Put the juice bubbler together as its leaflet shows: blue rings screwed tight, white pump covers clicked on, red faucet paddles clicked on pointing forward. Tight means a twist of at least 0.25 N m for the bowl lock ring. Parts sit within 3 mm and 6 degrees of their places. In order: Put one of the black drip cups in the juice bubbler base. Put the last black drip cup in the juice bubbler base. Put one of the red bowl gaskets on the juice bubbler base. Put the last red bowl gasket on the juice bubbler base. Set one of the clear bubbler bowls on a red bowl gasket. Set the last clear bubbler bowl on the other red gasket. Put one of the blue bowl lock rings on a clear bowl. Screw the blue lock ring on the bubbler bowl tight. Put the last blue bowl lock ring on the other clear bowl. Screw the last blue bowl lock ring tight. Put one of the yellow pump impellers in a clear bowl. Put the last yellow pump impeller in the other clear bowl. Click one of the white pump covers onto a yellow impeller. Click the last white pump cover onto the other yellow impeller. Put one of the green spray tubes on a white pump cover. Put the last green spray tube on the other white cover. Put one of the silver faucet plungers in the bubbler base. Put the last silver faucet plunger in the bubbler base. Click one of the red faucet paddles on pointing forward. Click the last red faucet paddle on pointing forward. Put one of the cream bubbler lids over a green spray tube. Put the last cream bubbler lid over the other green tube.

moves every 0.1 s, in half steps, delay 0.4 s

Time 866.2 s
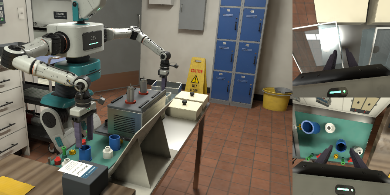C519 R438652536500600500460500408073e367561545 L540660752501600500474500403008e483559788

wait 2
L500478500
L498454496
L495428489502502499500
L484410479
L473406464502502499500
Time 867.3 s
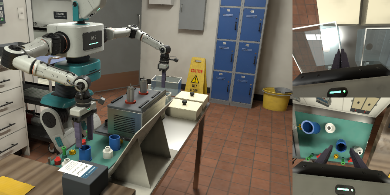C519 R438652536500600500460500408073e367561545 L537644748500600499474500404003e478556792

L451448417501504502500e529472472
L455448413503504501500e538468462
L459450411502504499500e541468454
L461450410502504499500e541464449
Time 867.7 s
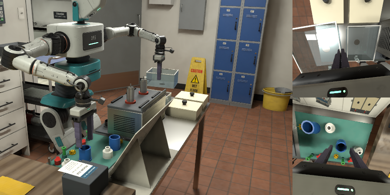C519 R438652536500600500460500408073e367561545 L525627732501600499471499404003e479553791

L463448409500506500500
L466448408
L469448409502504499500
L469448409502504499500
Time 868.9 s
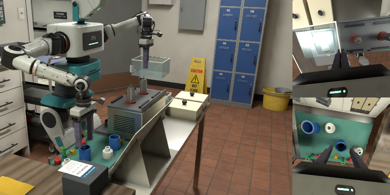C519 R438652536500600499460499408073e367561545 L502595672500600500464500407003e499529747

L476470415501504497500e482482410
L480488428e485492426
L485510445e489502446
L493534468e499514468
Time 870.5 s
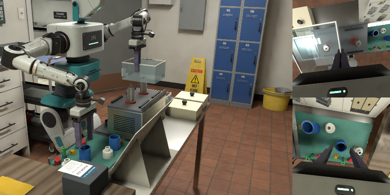C519 R438652536500600500460500408073e367561545 L492595638501600499461500408003e498526713

L498498501504502498500
L497500503
L497502503
L499506503
L498508501
L500508500
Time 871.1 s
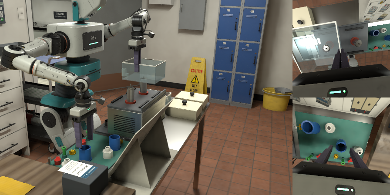C519 R438652536500600500460500408073e367561545 L492595638501600500460501408003e498526713

L500508500
L499508503
L499508503
L500508500
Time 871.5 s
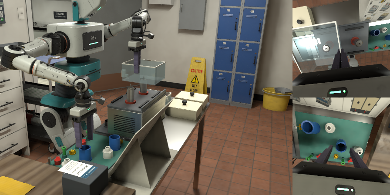C519 R438652536500600500460500408073e367561545 L492597638501600500460500408003e498527713

L500504500
hold
L501498502
hold
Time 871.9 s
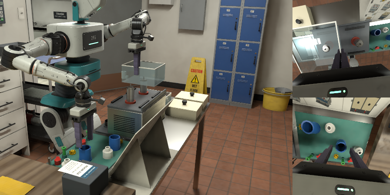C519 R438652536500600500460500408073e367561545 L492600638501600500460500408003e498528713

hold
L500508500
L500522500
L499536503e502508499
L499542503e504512498
L501542502e505516496
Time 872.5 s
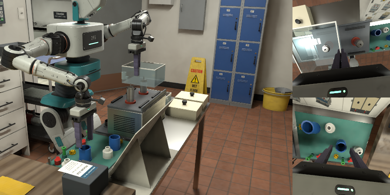C519 R438652536500600500460500408073e367561545 L492600638501600500460500408003e499529713

L500538500e504516494
L500528500e502512495
L498518501e500506496
L498508501e498500496
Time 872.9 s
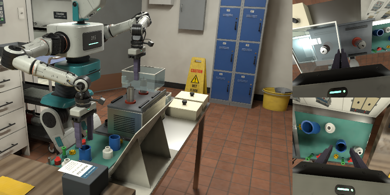C519 R438652536500600500460500408073e367561545 L492610638501600500460500408003e500532712

L500502500
hold
hold
L501502502500500500521
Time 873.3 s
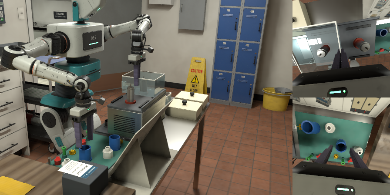C519 R438652536500600500460500408073e367561545 L492615638501600500460500408003e500535712

hold
hold
hold
hold
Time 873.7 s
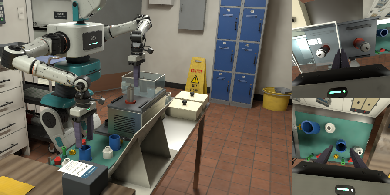C519 R438652536500600500460500408073e367561545 L492615638501600500460500408003e501535712

hold
L500472500
L498444501
L499430503500504500500
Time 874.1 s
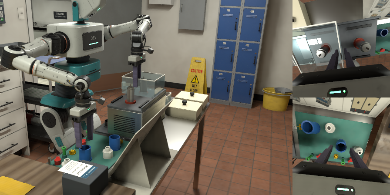C519 R438652536500600500460500408073e367561545 L492615638501600500460500408024e500535712

L501432513500508500512
L503448542500518500500e498470546
L503466577500530500500e508482577
L505484607500540500500e513500604
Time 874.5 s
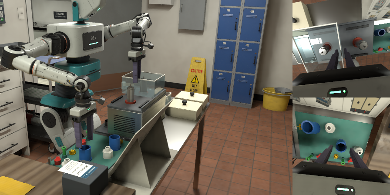C519 R438652536500600500460500408073e367561545 L492603639501600500458500409024e499531713

L509498620503546501500e509514616
L507504626503550501500e501522622
L507506626503552501500e491528628
L507510626503554501500e480534624
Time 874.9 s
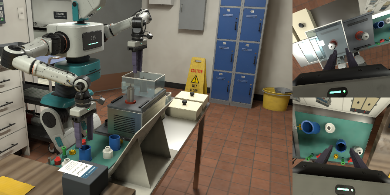C519 R438652536500600500460500408073e367561545 L493597654502600499441500420036e501527729

L507516626503556501500e469540623
L507528621503556501500e458548619
L507542617503556501500e450556609
L505564607503556501500e444560597
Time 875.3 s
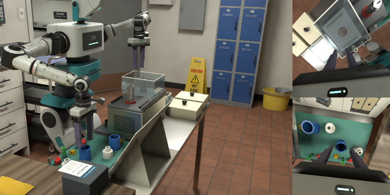C519 R438652536500600500460500408073e367561545 L494599685501600499412500453036e498533757

L506582593503554501500e442556582
L503600573502552499500
L502610554502550499500
L501610537502544499500
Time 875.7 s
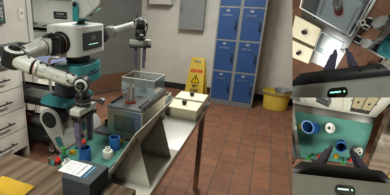C519 R438652536500600500460500408073e367561545 L496608707500600498401500489036e487545782

L503600521502536499500
L502574510502526499500
L499546503499516498500
L500524500499508498500
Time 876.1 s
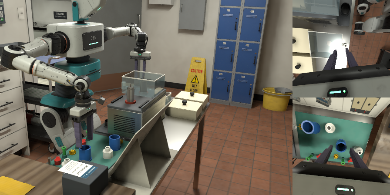C519 R438652536500600500460500408073e367561545 L496631719500600499403500526036e478556792

L501512502
hold
L500500500500500500500
hold
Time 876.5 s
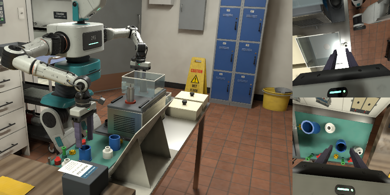C519 R438652536500600500460500408073e367561545 L496643721500600500408500540036e478559792

hold
L502520499
L504542498
L502558499e516508486
L500564500e517508484
L501550502
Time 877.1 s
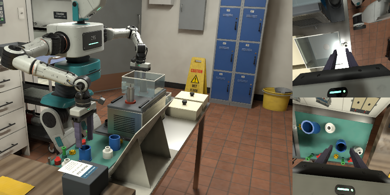C519 R438652536500600500460500408073e367561545 L496644721500600500408500540036e479559792

L500534500
L500518500
L500508500
hold
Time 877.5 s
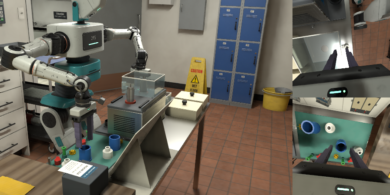C519 R438652536500600500460500408073e367561545 L497657721500600500408500540036e482561789

hold
L500500500500500500464
hold
hold
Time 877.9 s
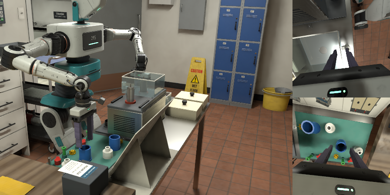C519 R438652536500600500460500408073e367561545 L497660721500600500408500540036e483562788

hold
hold
hold
hold
hold
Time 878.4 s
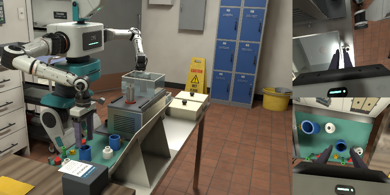C519 R438652536500600500460500408073e367561545 L497660721500600500408500540003e483562788

L500478500
L500452500
L503424497
L501404497
L502394495
L502390495
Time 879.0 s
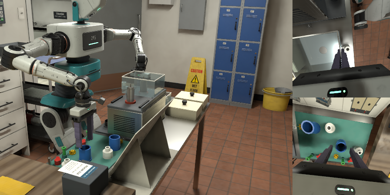C519 R438652536500600500460500408073e367561545 L496657721499600500408499539003e482561789

L501388493
L500388491
L501388487e507464490
L503390481
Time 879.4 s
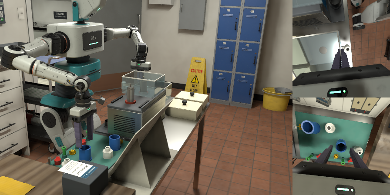C519 R438652536500600500460500408073e367561545 L496636720499600500408499540003e478556792

L502390475
L500394470
L501406458
L500422445
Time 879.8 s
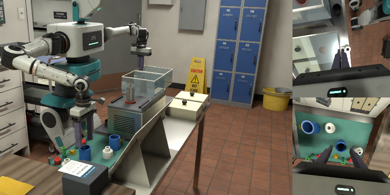C519 R438652536500600500460500408073e367561545 L496612718499600500408499540003e480549790

L499448433e533452442
L495472424e532456434
L487484410e534460422
L476486399e532460409
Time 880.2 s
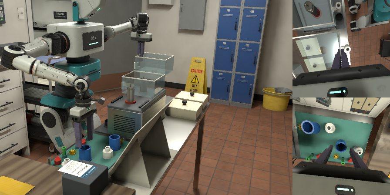C519 R438652536500600499460499408073e367561545 L496589709499600501408498539003e487540780

L467486394e527460401
L461486397e518464402
L456486399e510466402
L454484400e502468401
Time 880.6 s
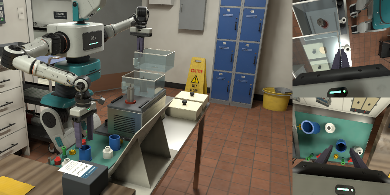C519 R438652536500600499460499408073e367561545 L493584689499600501408498539003e495530762

L452484401e495470399
L450486402e487472401
L448488405e478476400
L448488405e473482403
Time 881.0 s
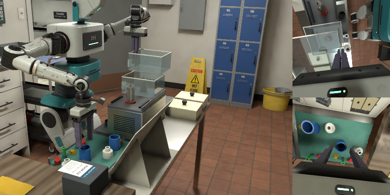C519 R438652536500600499460499408073e367561545 L484582667499600501408498539003e498523739

L447494403e467486403
L448504407e464492407
L457518421e468502422
L466530438e475510439
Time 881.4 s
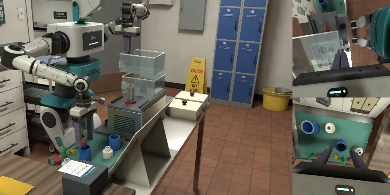C519 R438652536500600499460499408073e367561545 L474580648499600501408498539003e494518717

L481546462e490516463
L493554484e501518482
L500544496
L503528501
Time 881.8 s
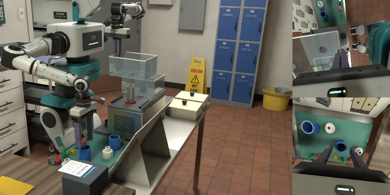C519 R438652536500600500460500408073e367561545 L462583628499600501408499540003e487519698

L503514501
L501506502
hold
L502498499500502496500
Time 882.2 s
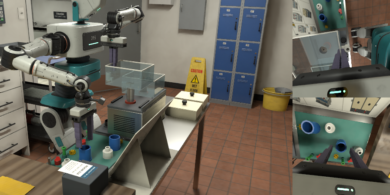C519 R438652536500600500460500408073e367561545 L461593625499600500408499540003e488523696

hold
L500498500498500496500
hold
hold
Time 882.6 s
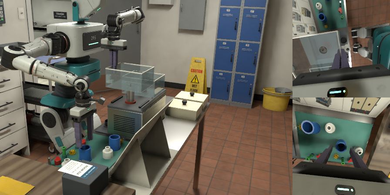C519 R438652536500600500460500408073e367561545 L461595625499600501408499540003e488523695

hold
hold
L502498499
L504500500497500497500
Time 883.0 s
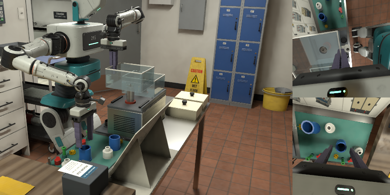C519 R438652536500600500460500408073e367561545 L461595625500600500408500540003e488523695

L504504500
L502506499
L499508498
L500508500
L500506500
L500506500
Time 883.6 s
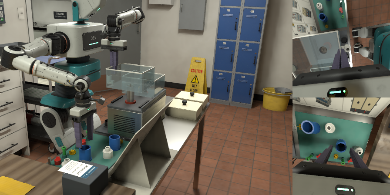C519 R438652536500600500460500408073e367561545 L462596626500600499408500540003e489524696

L500506500
L500506500
hold
hold
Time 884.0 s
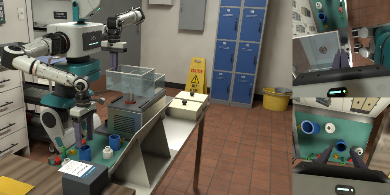C519 R438652536500600500460500408073e367561545 L462598625500600499408500540003e489525696

hold
L502510499
L502524499
L500536500
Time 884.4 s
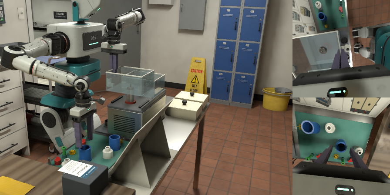C519 R438652536500600500460500408073e367561545 L462599625500600499408500540003e489525695

L500542500e504514494
L500542500e502510495
L503538501e502512495
L500528500e502512495
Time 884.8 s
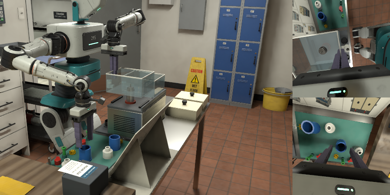C519 R438652536500600500460500408073e367561545 L462605625500600499408500540003e490528695

L500518500e500506496
L500508500e499500498
L500502500e497496499
Le497496499
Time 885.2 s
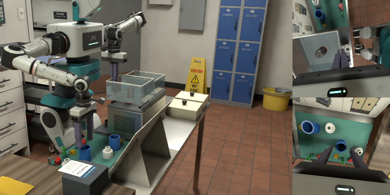C519 R438652536500600500460500408073e367561545 L462614626500600500408500540003e491532694

hold
hold
L500500500500500500521
hold
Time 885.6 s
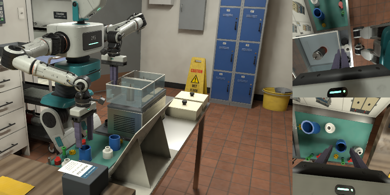C519 R438652536500600500460500408073e367561545 L462615625500600500408500540003e491532693

hold
hold
hold
hold
hold
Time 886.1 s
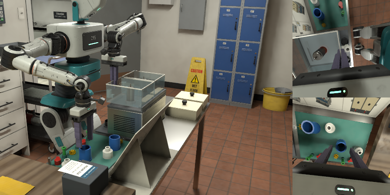C519 R438652536500600500460500408073e367561545 L462615625500600500408500540019e491532693

hold
R498518501 L500474500
R498536501500502500500 L501442502500498500526e494470511
R498550501 L506414504498494501500e492456521
R498554501500502500500 L514400511498488501500e495454533
R498544501 L538410532496482502500e509462555
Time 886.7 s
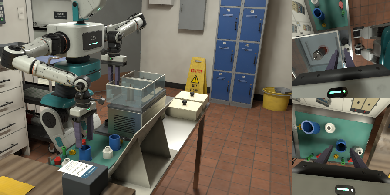C519 R438652536500600500460500408073e367561545 L462615626500600500408500540024e491531693

R500526500 L562432552496478502500e523474577
R502514499 L581462570496476502500e530490594
R500508500500500500467 L592484576495474502500e532504604
L595502578495472502500e529514605
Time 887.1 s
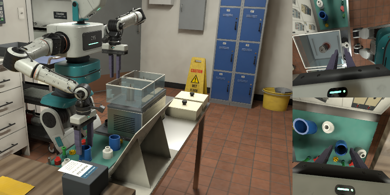C519 R437663536500600500459500409073e371563544 L464595627500600498406501534047e491522702

L596512580496470500500e521518602
L594520579496468500500e515524598
L595524577494468501500e509528594
L595528578496468500500e502530589
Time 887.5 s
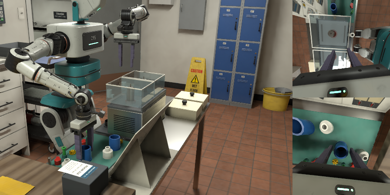C519 R437666536500600500459500409073e371564544 L483588643499600493401500515050e498522724

L594530579495468498500e497530582
L595532577495468498500e492532578
L595532577494468496500e489532570
L595532577494466496500e486530563
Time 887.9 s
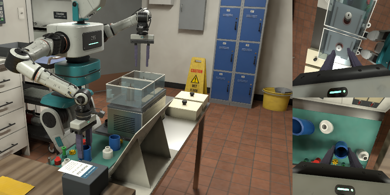C519 R437666536500600500459500409052e371564544 L504593660501599488400500491050e499528746

L595530577494466496500e486530554
L595530578494466496500e487528545
L595532578494466496500e488526538
L595534577494468496500e489524531
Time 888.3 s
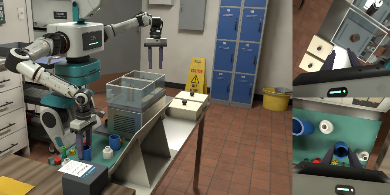C519 R437666536500600500459500409052e371564544 L524600677506598484406500467050e497535762

L595536577495468493500
L595540577495468493500
L592544576495468493500
L592550576497470493500
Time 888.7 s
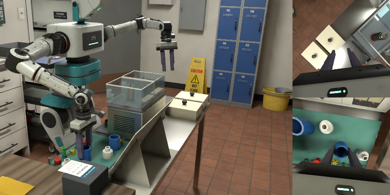C519 R437666536500600500459500409052e371564544 L545607695512597481417499444050e495541770

L588556573497470493500e509522492
L583566566498470495500e514522481
L577574560498472495500
L563584549497476493500
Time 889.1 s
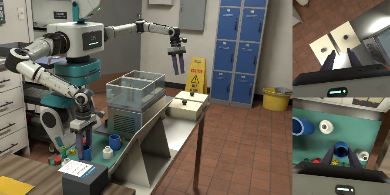C519 R437666536500600500459500409052e371564544 L568618714521596481435499424050e495548773

L546586536497480493500
L528568518498484495500
L511544504500490496500
L503524497501496497500
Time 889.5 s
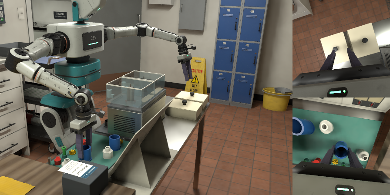C519 R437666536500600500459500409052e371564544 L584634728528595484453499412050e498555768

L501512497
hold
hold
hold
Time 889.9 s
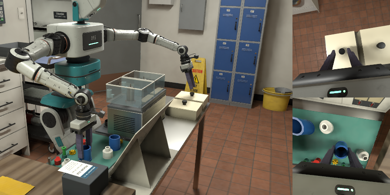C519 R437666536500600500459500409052e371564544 L588645731531594486460500408050e499561765

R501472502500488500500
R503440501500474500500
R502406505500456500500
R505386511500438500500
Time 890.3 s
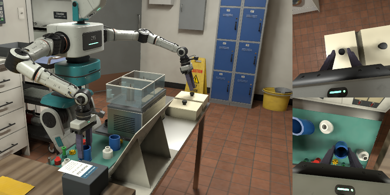C519 R437666536500600500459500409052e371564544 L588646731531594486460500408050e499561765

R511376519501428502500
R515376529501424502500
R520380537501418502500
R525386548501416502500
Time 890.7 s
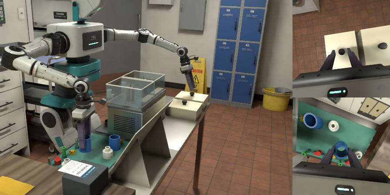C519 R438644538501600499497499400053e365560545 L588646731532594486460500408050e499561765

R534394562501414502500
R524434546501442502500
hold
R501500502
